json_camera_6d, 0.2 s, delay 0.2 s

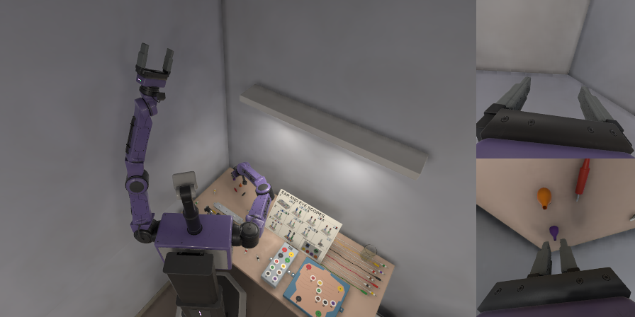R -25 123 1975, -31 28 91, -80 44 -41, 20. L -274 -369 921, 33 -85 -40, 58 -15 80, 94. Base. Camera 1577, -1 -68 -73
{"right": {"position": [-0.025, 0.123, 1.975], "rotation": [0.512, 0.854, -0.093, -0.803, 0.438, -0.405], "gripper": 0.020}, "left": {"position": [-0.274, -0.369, 0.921], "rotation": [0.744, 0.500, -0.443, 0.579, -0.152, 0.801], "gripper": 0.094}, "base": [0.000, 0.000, 0.000]}

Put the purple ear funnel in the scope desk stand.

{"right": {"position": [-0.026, 0.139, 1.991], "rotation": [0.513, 0.853, -0.092, -0.802, 0.438, -0.406], "gripper": 0.020}, "left": {"position": [-0.274, -0.370, 0.921], "rotation": [0.744, 0.500, -0.443, 0.579, -0.152, 0.801], "gripper": 0.094}, "base": [0.000, 0.000, 0.000]}
